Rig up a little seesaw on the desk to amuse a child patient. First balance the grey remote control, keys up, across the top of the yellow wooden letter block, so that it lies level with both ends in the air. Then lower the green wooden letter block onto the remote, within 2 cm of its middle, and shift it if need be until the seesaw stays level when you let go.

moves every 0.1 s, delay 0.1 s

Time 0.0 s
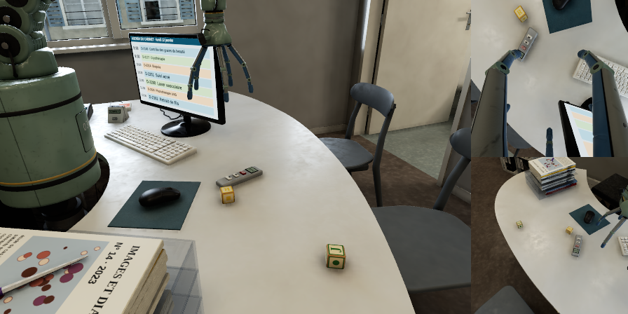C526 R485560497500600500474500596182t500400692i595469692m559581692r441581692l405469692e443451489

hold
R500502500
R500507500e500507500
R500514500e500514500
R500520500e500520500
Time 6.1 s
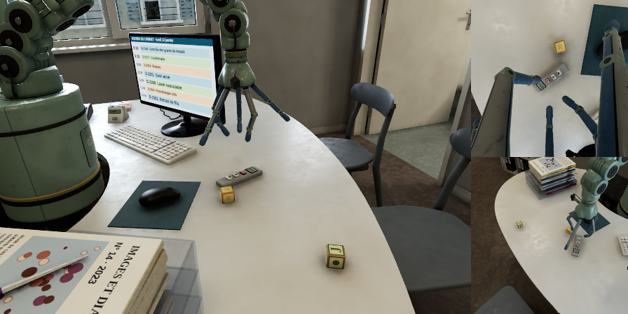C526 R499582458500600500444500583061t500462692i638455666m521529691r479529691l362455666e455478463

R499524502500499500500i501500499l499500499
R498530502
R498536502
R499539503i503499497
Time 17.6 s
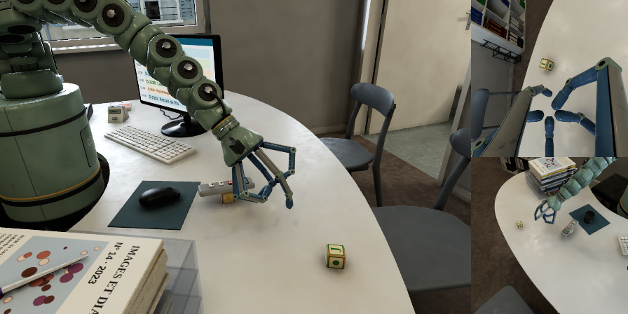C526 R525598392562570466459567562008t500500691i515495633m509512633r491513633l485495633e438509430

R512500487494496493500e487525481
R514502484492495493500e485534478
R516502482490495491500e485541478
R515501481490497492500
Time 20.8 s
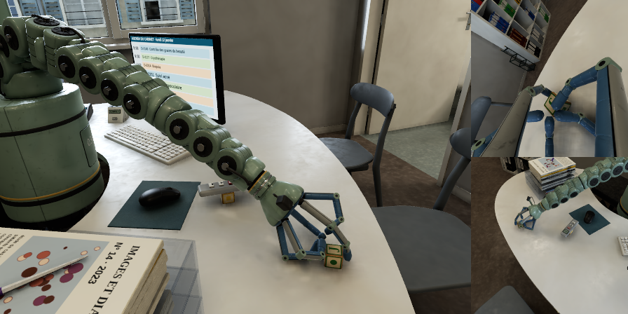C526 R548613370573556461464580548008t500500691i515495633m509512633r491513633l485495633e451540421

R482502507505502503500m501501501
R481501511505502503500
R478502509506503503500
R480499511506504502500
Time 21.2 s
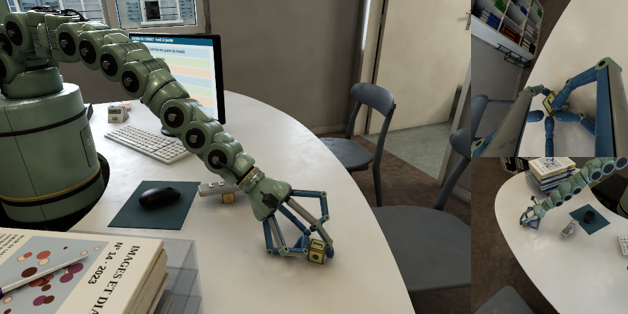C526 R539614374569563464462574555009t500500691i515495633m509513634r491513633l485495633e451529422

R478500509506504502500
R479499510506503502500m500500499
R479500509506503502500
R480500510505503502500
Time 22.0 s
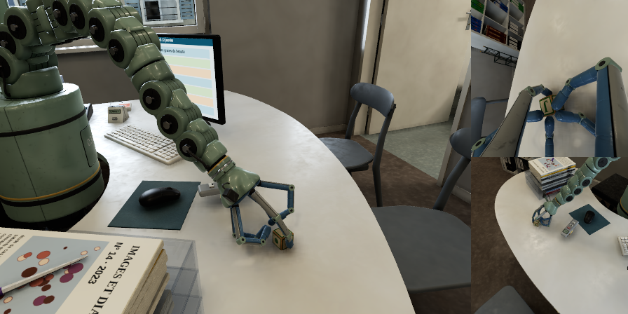C526 R522615382563570467465564569009t500500691i515495633m509513633r491513633l485495633e446516423

R492500504502502501500
R497496501502501501500
R502490499
R503481498500500501500
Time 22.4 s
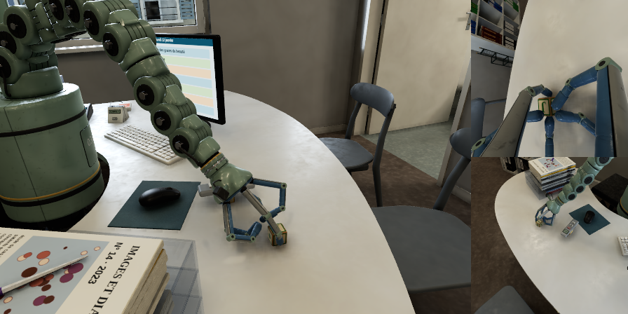C526 R519613383562572468466561571009t500500691i515495633m509513633r491513633l485495633e445513423

R502474499501500502500
R500472501503500505500
R495473499505501511500
R493477502507500515500
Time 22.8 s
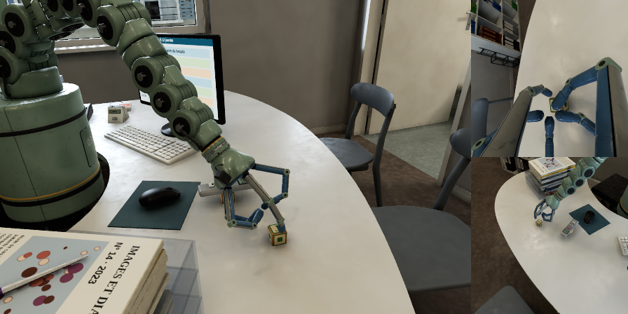C526 R519604383558576469463558573009t500500691i515495633m509513633r491513633l485495633e444502423

R494479503509500516500
R495483505509500516500
R495485503508500515500
R495487502507500513500
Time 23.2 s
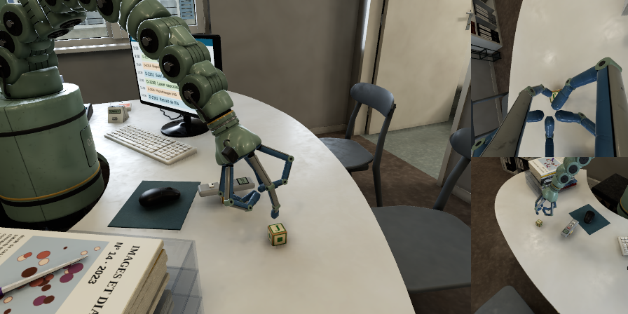C526 R515596385540589479452540578009t500500691i515495633m509513633r491513633l485495633e448495423

R497489502506500511500
R497494502504500507500
R499498500
R500500500500500501500
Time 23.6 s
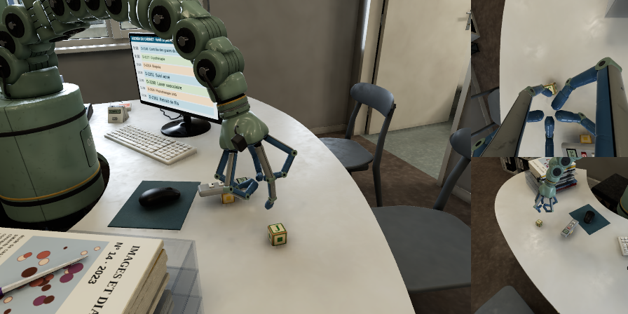C526 R513593386528595486448527581009t500500691i515495633m509513633r491513633l485495633e450496423

hold
R500500500
Rt500492503i504499512m501501508r499502508l496499511
Rt500468509i531490542m510514537r489515537l469490542
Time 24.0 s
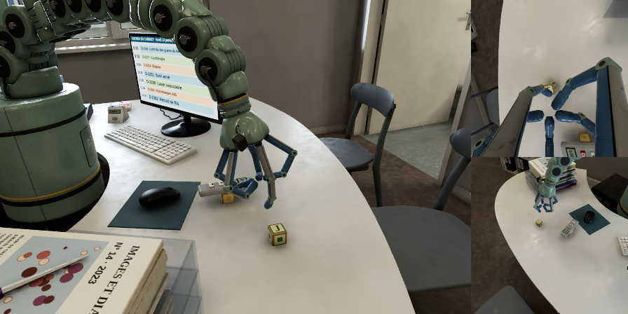C526 R513593386527595485448527581009t500500692i515495633m509513633r491513633l485495634e450496423

Rt500434507i581474549m530542555r469542555l419474549
Rt500424498i605466519m543559543r457559543l395466519
Rt500448494i580474490r469543518l420474490
Rt500471493
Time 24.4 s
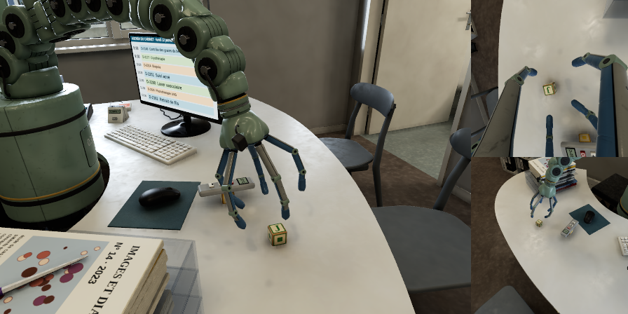C526 R513593386527595485448527581151t500421697i615463681m549567692r451567692l385463680e450496423

Rt500486495i509497493m506509499r494509499l491497494
Ri506498495l495498495
Rt500498499m501501500r499502499
R500501500501502500500t500517500m495493500r505494500
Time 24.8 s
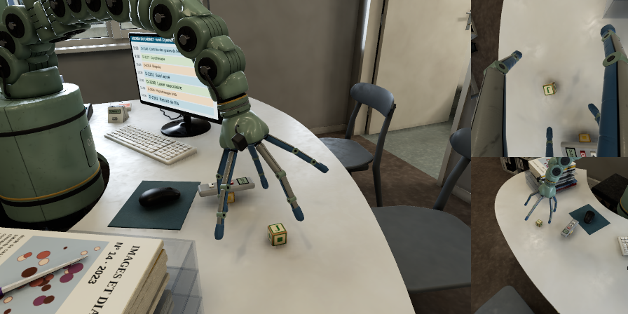C526 R513593386527595485448527581182t500401692i637455666m559581691r441581692l364456667e450496423

R501502501501504499500t500516500m493490500r507491500
R501504503502506498500m494491499r506491499
R501505504503508498500t500502500m493491500r506491500
R501507504503510498500t500502500m493490500r507491500
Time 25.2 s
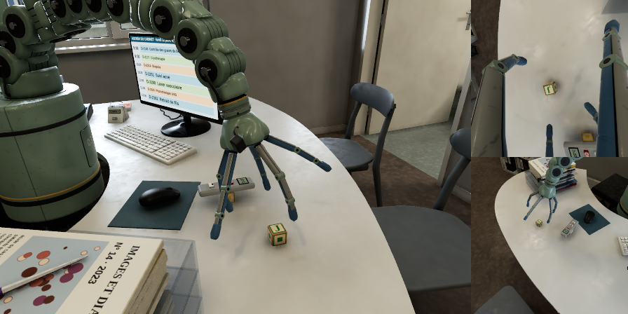C526 R513594387528595486454526585157t500417692i639455665m550569691r450569691l362455665e451497423

R502508505503511497500t500504500m493490500r507490500
R502508505504511497500t500507500m493490500r507491500
R501508505504511498500t500508500m493490500r507491500
R501507504503510498500t500508500m493490500r507490500
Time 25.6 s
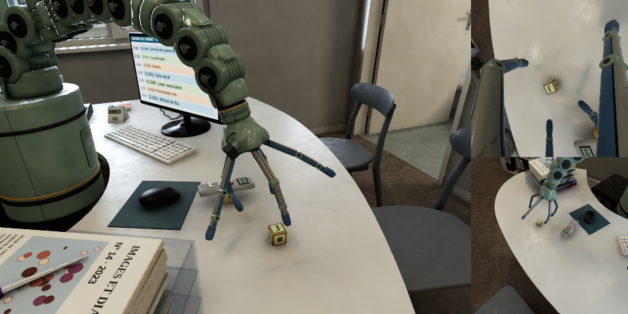C526 R514597389529595486469523592132t500423692i639455665m541556691r459557692l362455665e451499425

R500506503502508498500t500508500m493490500r507490500
R500504502501505499500t500508500m493490500r507490500
Rt500509500m493490500r507490500
Rt500509500m493490500r507490500
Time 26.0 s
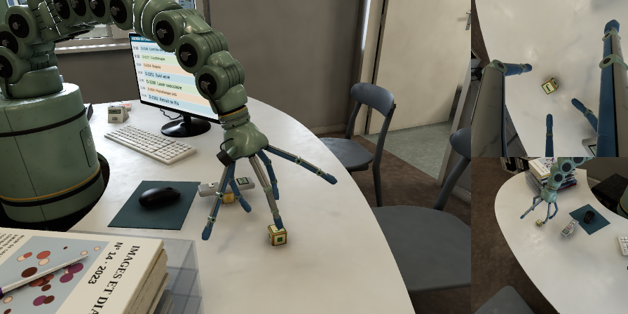C526 R514599390530594486479521596103t500434692i639455665m531543691r468544692l362455665e451500426

R501499499t500510500m493490500r507490500
Rt500509500m493490500r507490500
R502503500t500511500m493490500r507490500
R506509500t500512500m497496500r503496500
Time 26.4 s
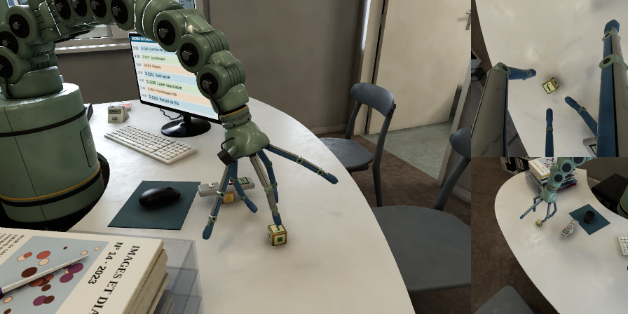C526 R514599390530594486479521596070t500449692i639455665m521529691r478530692l362455665e452500426

R509515499t500512500m497496500r503496500
R509521499t500513500r502497500
R507521499500500499500t500502500m499499500r501498500
R503523500t500507498i498501502m496495498r505493498l502501503
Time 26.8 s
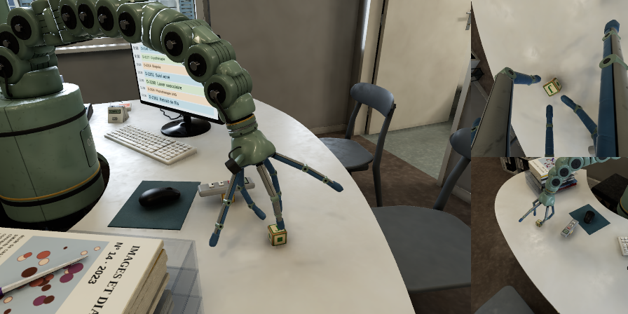C526 R518606390529595486479520596054t500464692i639455665m518525691r481526692l362455665e454511426

R502516499t500504500i499500500m500499500r501499500l499500500
R501513500t500505499m499498500r501498500l500500501
R500509500t500510497i496501503m496494498r504494498l503501503
Rt500501500i502499499m501502500r499502500l500500499
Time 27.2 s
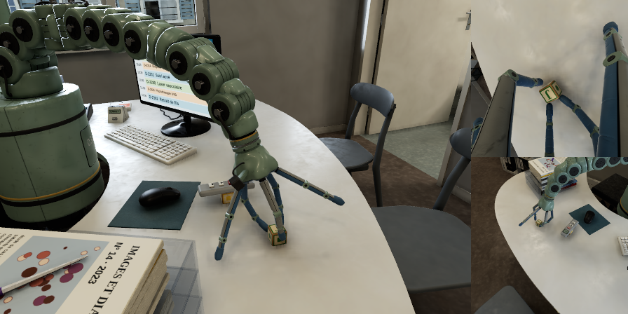C526 R519613390530594486479521596046t500469691i637456666m516523691r483523691l363455667e455516425

Rm503504501
Rt500496502l497499497
Rl495498495
Rt500504500m498497500r502497500
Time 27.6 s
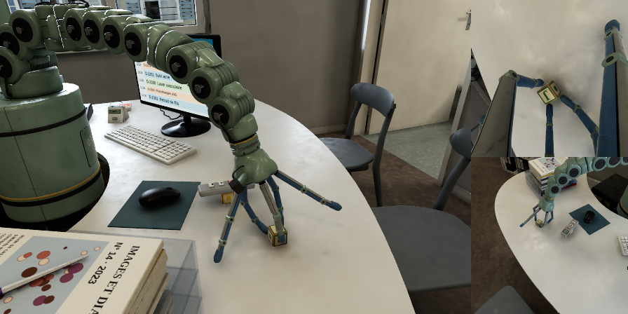C526 R518614390530594486479521596049t500469691i639455665m518525691r482525691l365456669e455516425

Rt500505500
Rt500505500m497496500r502497500
Rt500505500m497497500r502497500
Rt500505500m498497500r502497500
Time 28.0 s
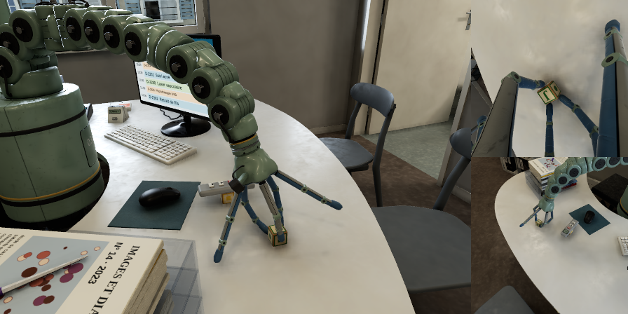C526 R518614390530594486479521596040t500474691i639455665m515521691r484521691l366456669e455516425

Rt500500499m500500501r502497500
Rt500503499i499500501m499498500r501499500l496499496
Rt500508498i496501503m496495498r503496499l498499498
Rt500513496i492503507m494492496r505493497l503501503
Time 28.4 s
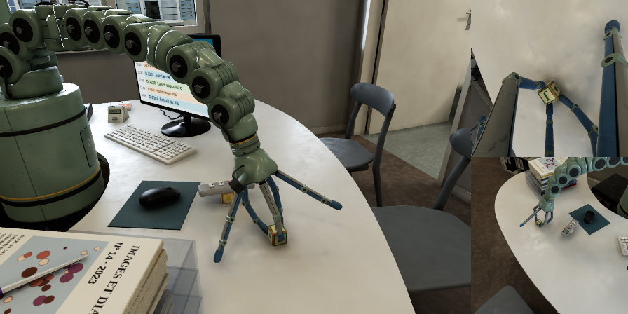C526 R518613390530594486479521596036t500476691i635456668m515520691r485520691l367457670e455516425

Ri491503508m494491496r506492497l508502506
R500497500t500513496i491503507l509503507
R500490500t500512496i491503507l507502505
R500481500i491503507l501500501
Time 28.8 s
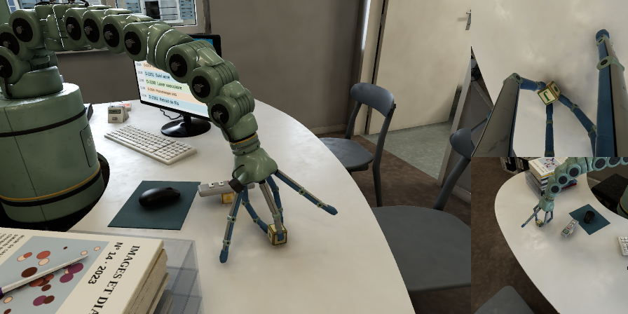C526 R518612390530594486479521596035t500477691i625459677m514519691r486519691l381461682e455514425

R500473500i490503506l499500499
R497466505i490503506
R492461513i493502504
R483467522501501501500i491503505l496499497
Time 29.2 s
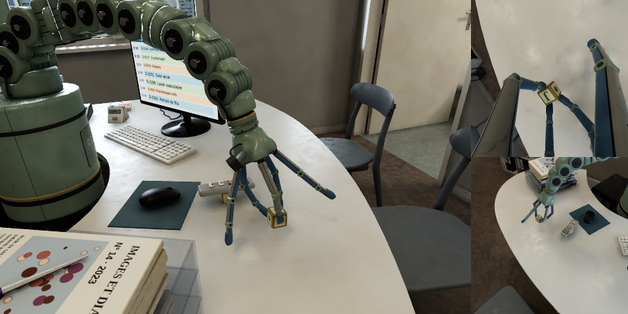C526 R516596394531594486480521596035t500477691i612463685m514519691r486519691l386463685e452500427

R477478533
R472489541502501502500
R470496544i496501501
R471499544502501501500
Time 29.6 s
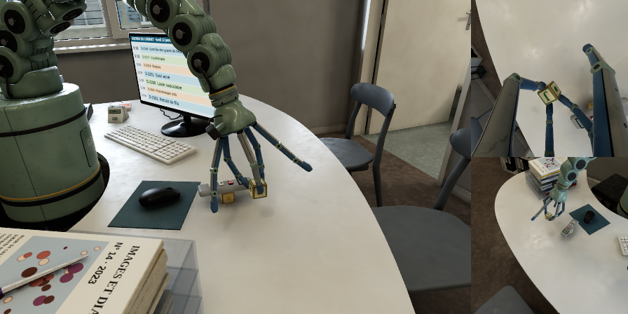C526 R506592408531594486481521596035t500477691i605466688m514519691r486519691l387463686e445483434

R471500544
R472501541503500502500
R475501535
R480501529502501502500
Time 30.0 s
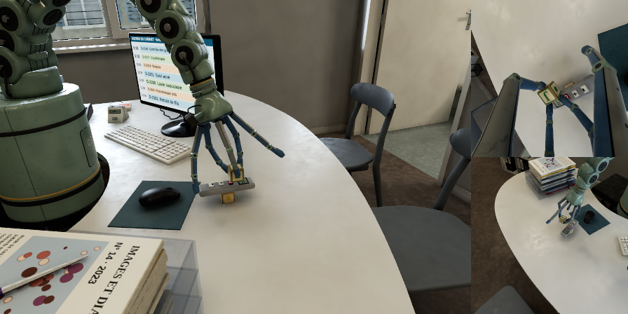C526 R494592425530594487481519596035t500477691i603466689m514519691r486519691l387463686e440475444

R484500523
R489501515
R496501506
hold
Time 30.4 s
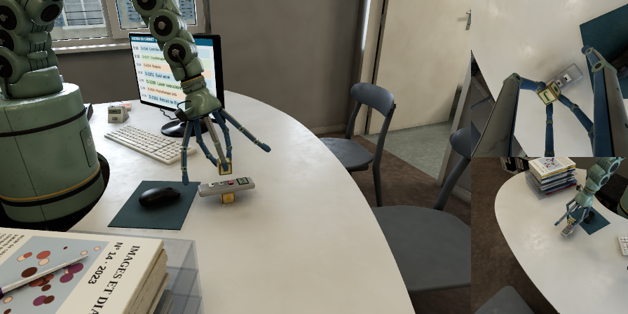C526 R489592432529595487482518597035t500477691i603466689m514519691r486519691l387463686e439473449

R500500500501500500500
R500500500501500500500
hold
hold
